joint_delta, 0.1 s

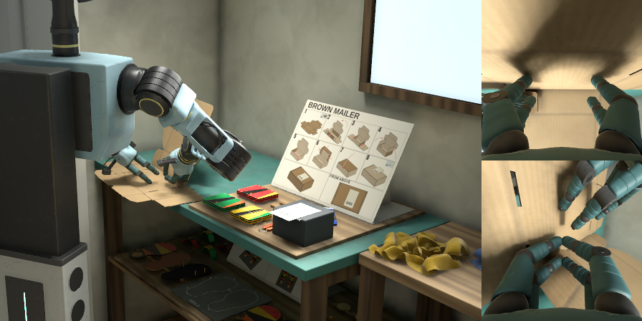R joints 37 29 -58 85 56 -37 -14, 565 -21 886, 47 61 -64, 39 51 76, 0, tips 18 -6 130, 19 7 130, -19 6 130, -19 -7 130. L joints 50 40 -78 91 40 -33 -64, 574 80 879, 57 -43 -70, 61 79 0, 85, tips 19 50 131, 19 -51 131, -19 -50 131, -19 50 131. Torso joints 772. Base. Camera -1335 -969 1561, 90 34 -28, 35 -93 2

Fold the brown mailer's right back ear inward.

R473521505549469503533500t500499500i500499500m500499500r500501500 L499496494486510508491485t502500501i500505501m500500500r500500500 B500500500
